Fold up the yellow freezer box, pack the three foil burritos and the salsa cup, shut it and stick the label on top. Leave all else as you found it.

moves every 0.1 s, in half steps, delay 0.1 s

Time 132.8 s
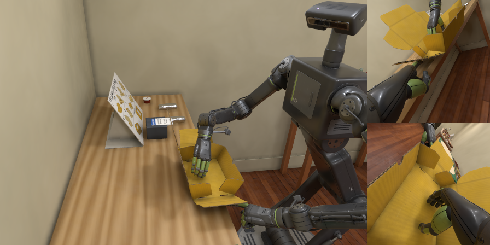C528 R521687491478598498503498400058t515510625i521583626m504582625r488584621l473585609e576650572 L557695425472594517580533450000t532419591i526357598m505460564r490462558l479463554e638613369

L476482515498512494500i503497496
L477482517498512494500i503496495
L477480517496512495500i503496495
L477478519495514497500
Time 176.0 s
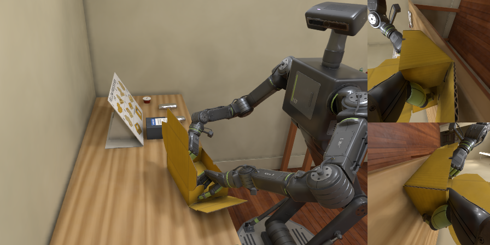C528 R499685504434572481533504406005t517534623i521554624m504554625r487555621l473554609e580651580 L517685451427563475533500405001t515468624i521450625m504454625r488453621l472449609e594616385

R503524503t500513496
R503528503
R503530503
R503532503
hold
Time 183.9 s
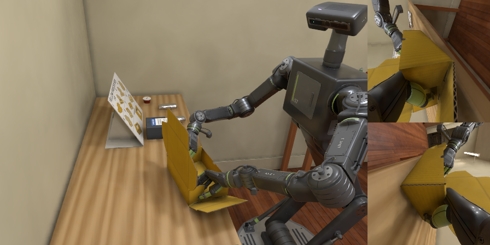C528 R498684505437572470532488406011t514536624i521563624m504562624r487561621l472563609e581651580 L517685451427563475533500406000t516468624i521450625m504454625r488453621l472449609e594616385

R490542498i500499500r500499500 Lt499496499
R489542496
hold
hold
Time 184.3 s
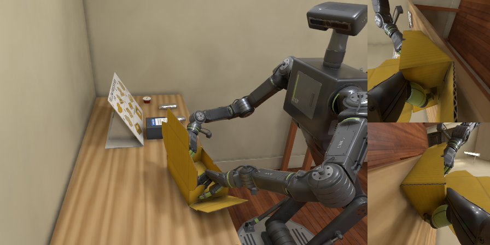C528 R498684504437572470531488406010t515536624i521562624m504561624r487561622l472563609e580651579 L517685451427563475533500405000t516468624i521450625m504454625r488453621l472449609e593616385

hold
R493534498t501507498i500501500m500501500r500500499
R494524500t500499500i500504501m500505501r500504500l500505500
R497516500t500489501i500508501m500510501r500505500l500509500
R499508498t500486501i500508501m500510501r500510500l500510500
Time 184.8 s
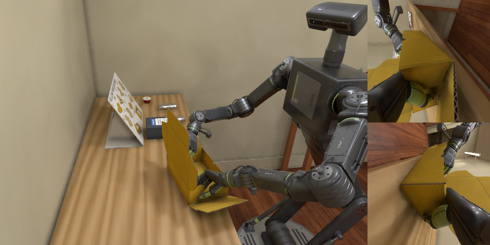C528 R498684504437572470532489406018t515533624i521566625m504566625r487564621l472568609e580651580 L517685451427563475533500405000t515468624i521450625m504454625r488453621l472449609e594616385

R500498500t500487500r500508500
R500492500t500494500
R502494499i500501500
hold
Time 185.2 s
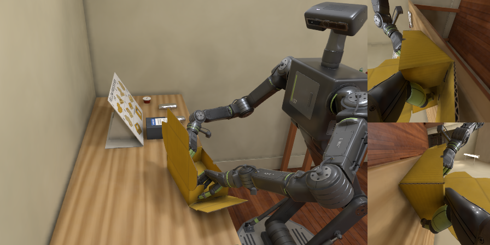C528 R498683504436570469533488406036t515521624i521571625m504572626r487572621l472574609e581652580 L517686451427563475533500405000t515468624i521450625m504454625r488453621l472449609e594616385

hold
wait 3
R501498502
hold
R501498502
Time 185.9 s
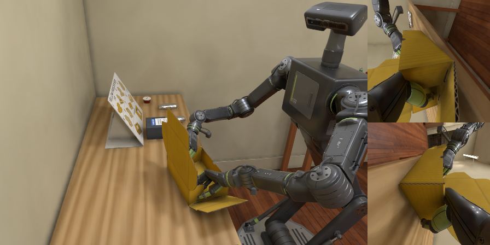C528 R498683504435569468534488407036t515521625i521572625m504572626r487572621l472574609e582652580 L517685451427563475533500405000t515468624i521450625m504454625r488453621l472449609e594616385

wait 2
R510480502509498489500t500498500i500502500m500502500r500502500l500502500
R520464504519498479500
R521458506523498475500r500502500l500502500
R521456506524498472500
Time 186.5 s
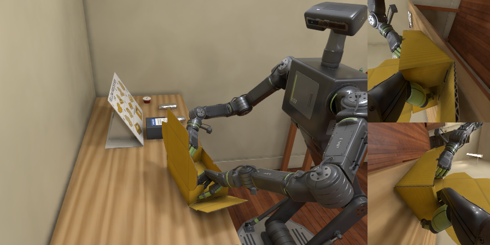C528 R501678505443578474534494406039t515520625i521573625m504574626r487574621l472576609e576647582 L517685451427563475533500405000t515468624i521450625m504454625r488453621l472449609e594616385

R515450505519498470500
R510446505518500469500
R506442500514500467500
R503442500511500470500
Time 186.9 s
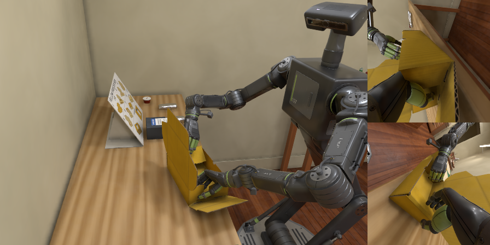C528 R504668507463592487534500406040t515520625i521574625m504574626r487575621l472576609e566638579 L517686451427563475533500405000t515468624i521450625m504454625r488453621l472449609e594616385

R503462500507500481500
hold
R502498499 Lt501495499m500501500
hold
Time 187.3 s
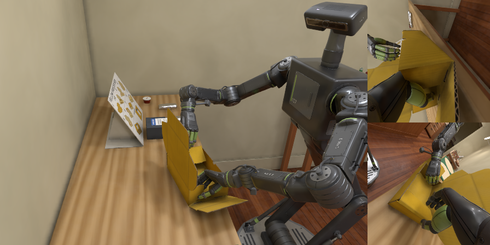C528 R505662507474596491534500406040t515520625i521574625m504574626r487575621l472576609e562634577 L517686451427563475532500405000t515468624i521450625m504454625r488453621l472449609e594616385

R500498500
hold
hold
R500500500
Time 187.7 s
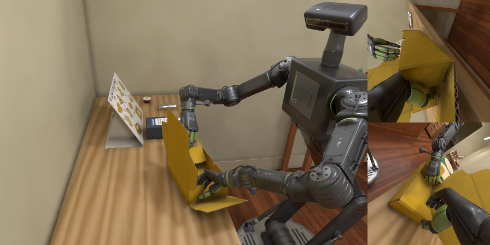C528 R505662507474596491534500406040t515520625i521574625m504574626r487575621l472576609e562634577 L517685451427563475532500405000t516468624i521450625m504454625r488453621l472449609e594616385

hold
hold
hold
R499506498485500504500t500496500i500504500m500504500r500504500l500504500
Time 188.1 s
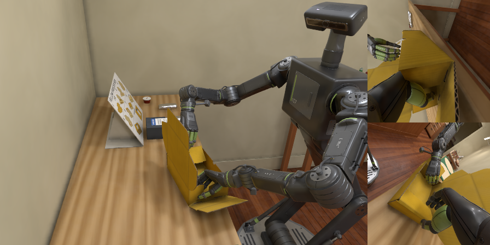C528 R505662507474596491534500406040t515520625i521574625m504574626r487575621l472576609e562634577 L517685451427563475533500405000t516468624i521450625m504454625r488453621l472449609e594616385

R495514497471502509500
R494516500467504510500
R494516500467504510500
R495516497468504512500
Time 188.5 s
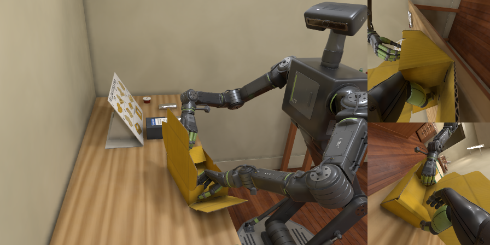C528 R503665506468591472532483407047t515516625i521578625m504578626r487578621l472580609e567640579 L517685451427563475533500405000t516468624i521450625m504454625r488453621l472449609e594616385

R493520495468504512500
R495524497470504507500
R497528497471504503500
R502534496475502498500
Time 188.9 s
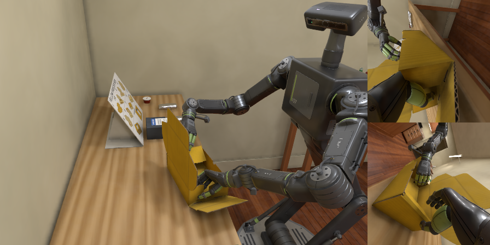C528 R501669504462579453531463413047t515516625i521578625m504578626r487578621l472580609e575647579 L517685451427563475533500405000t516468624i521450625m504454625r488453621l472449609e594616385

R502536496479502497500
R503522497487500498500
hold
hold
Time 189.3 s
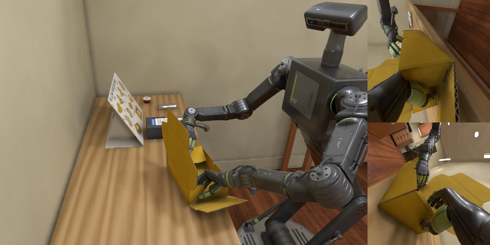C528 R502675503463573443530451418048t514515625i521578625m504578626r487578621l472580609e579652575 L517685451427563475532500405000t516468624i521450625m504454625r488453621l472449609e594616385

Rt501501500
hold
R500502500506500500500t501502500i500495500m500494500r500495500l500495500
R497508500513498500500t501501500
R494510500518498500500i500495500m500494500r500495500l500495500
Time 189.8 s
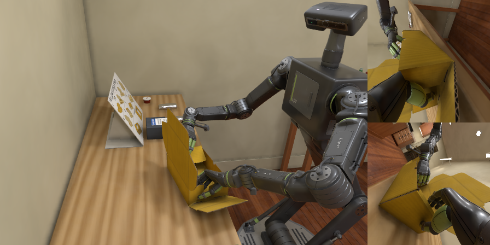C528 R502676503463575445530454417044t515516625i521575625m504575626r487576621l472578609e578652576 L517685451427563475533500405000t516468624i521450625m504454625r488453621l472449609e594616385

R494512500518498500500i500501500m500494500r500495500l500495500
R497512500520498499500i500501500m500494500r500495500l500495500
R497512500521496498500m500497500r500495500l500495500 Lt500496498m500502498
R499512498520496496500t500513498i500493499m500497499r500496500
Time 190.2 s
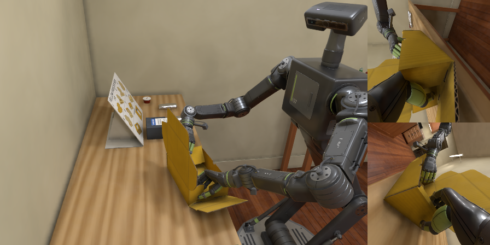C528 R500679503465583458532468411041t515516625i521575625m504569626r487569621l472571609e574648575 L517685451427563475533500405000t516468624i521450625m504455625r488453621l472449609e594616385

R499514498520496496500t502526494i500486497m500495497l500498500
R497514500520498496500t503533490i499482496m501491497
R499510498520498493500t503524492
R502508493519496492500t503521492i500488497m500490498r500495500l500495500
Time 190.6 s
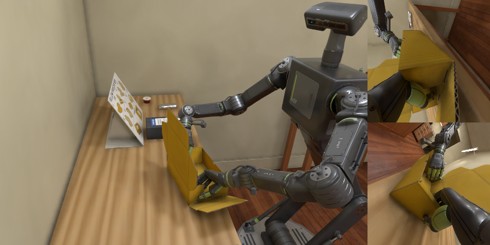C528 R499682505468589469533480408012t515536621i520561623m504563623r487566621l472569609e571645574 L517686451427563475533500405001t516468623i521450625m504455624r488453621l472449609e594616385

R501506489519496492500t503516494i500491498m500490498r500493500l500493500
R502510487522498489500t503516495i500492498m500491498r500493500l500493500
R500518487528498487500t503518494i500491498r500495500l500495500
R497524487530498483500t503520492i500491497m500492498r500496500l500496500 Lt500495499m500501500
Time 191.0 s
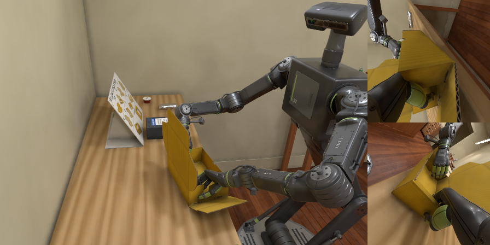C528 R499683505476596487534496406004t515538621i521556623m504557623r487559622l472561609e563639569 L517685451427563475533500405001t516468623i521450625m504455624r488453621l472449609e594616385

R495524488526500481500t503522491i500491497r501496498l500497500
R496520493517500486500r501496498
R500518497t503523490i499491497r501496499l500499500
R500516500503500497500r500498500
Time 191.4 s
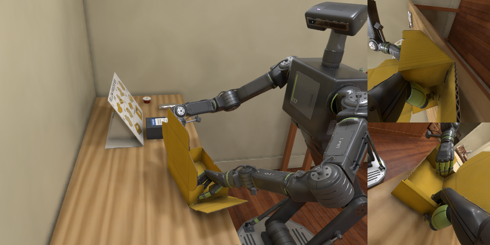C528 R499685504485599500534505406004t516537622i521555623m504556623r488556621l472558609e558635563 L517686451427563475533500405001t516468623i521450625m504455624r488453621l472449609e594616385

hold
hold
hold
R503516500492500512500t502519492i500493497m501495498
R504514502485500523500t502516494i500495498m501496499
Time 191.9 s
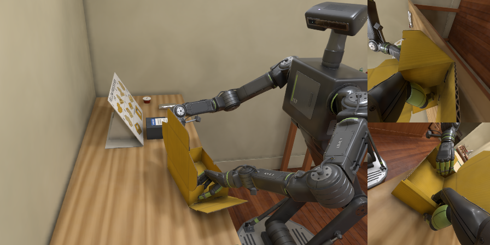C528 R498685504484599500535505406004t516537622i521555623m504556623r488557621l472558609e559636564 L517686451427563475533500405001t516468623i521450625m504455624r488453621l472449609e594616385

R505512503482500526500t501514495i500496499m500497499
R505510503481500527500t501512496i499497499 Li499503499
R504506502478502527500t501511497
R504502502478502527500t501510497
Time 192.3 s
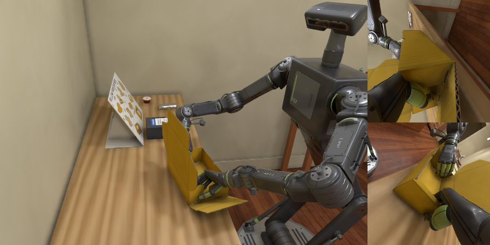C528 R499685504464592487534500406005t515537622i521556623m504557624r488557622l472558609e568643573 L517686451427563475532500405001t516468624i521450625m504455624r488453621l472449609e594616385

R504500502478502527500i500497499l500499500
R501498502477502525500t502512497i500496500m501494499
R501496502478502524500l501498499
R501496502480504522500i500496499l501497499
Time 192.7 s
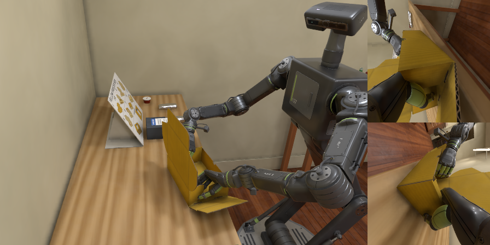C528 R499685504450583474534492406005t515536622i521556623m504557625r488558622l472559610e575648577 L517686451427563475532500405001t515468624i520451625m504455624r488453621l472449609e594616385

R498500501483504517500
R498504501489502512500i500498499
R496512501494502508500m500496497r500497499
R496518501495500507500t499514495l499497499
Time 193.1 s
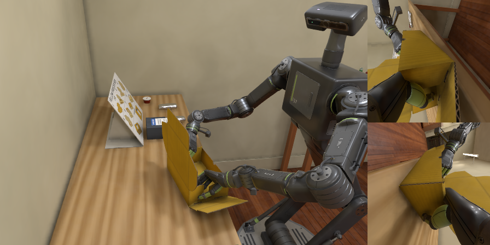C528 R498684504440573467533486407006t518534624i521554623m505556625r488558622l473560610e580651579 L517686451427563475533500405000t515468624i520451625m504455624r488453621l472449609e594616385

R497520503t498514495m500496498
Rt499513495i500498499l499497499
hold
R497518503
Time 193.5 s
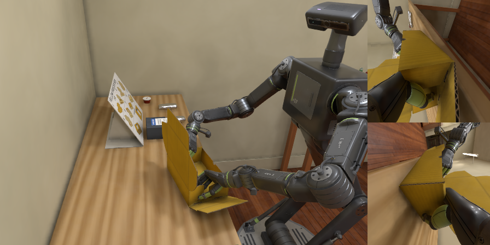C528 R498684503440574468533486407006t517534623i521554623m505556625r487558622l473560610e580651578 L517686451427563475533500405000t515468624i520451625m504455624r488453621l472449609e594616385

Lt499495499i500502499
Rt499512496
R496522501t499510497i500499500m500497499
R494524500t499509498l499498500
